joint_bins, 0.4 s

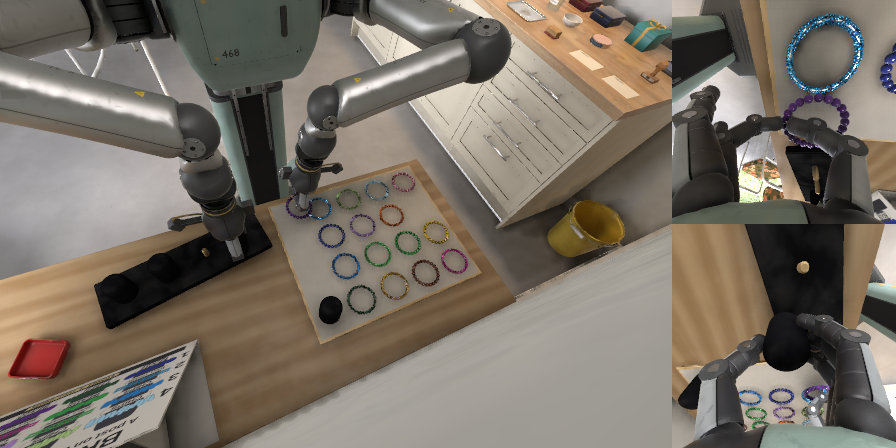R joints 114 36 -120 124 -67 8 -5, 435 -172 88, 0 -1 -100, -100 2 0, 44, tips 0 -29 144, 23 23 146, 0 33 147, -23 25 146. L joints 96 20 -107 124 -63 1 4, 338 7 41, -13 -17 -98, 98 -14 -11, 2, tips 0 12 128, 23 -77 145, 0 -8 130, -23 -77 145. Torso joints 745. Base. Camera 780 -141 713, -42 28 -86, 40 91 9

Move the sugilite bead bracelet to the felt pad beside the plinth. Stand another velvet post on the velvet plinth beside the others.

143 149 118 149 128 128 98 59 128 128 128 128 128 128 128 128 128 128 128 128 120 89 135 117 134 110 185 0 128 128 128 128 128 128 128 128 128 128 128 128 126 128 128 128
